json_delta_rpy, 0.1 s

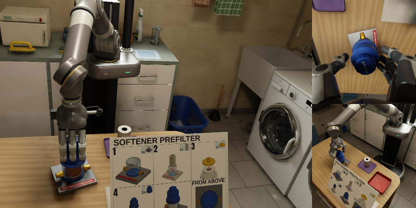R 669 -297 152, 0 0 -100, 99 -17 0, 89, tips 0 -57 176, 30 54 178, 0 55 178, -30 54 178. Camera 1481 -435 814, -76 42 -49, 42 90 13

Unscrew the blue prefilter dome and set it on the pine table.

{"arm": {"position": {"x": 0.1, "y": 0.3, "z": -0.2}, "rotation": {"roll": 0.0, "pitch": 0.0, "yaw": -11.6}}}
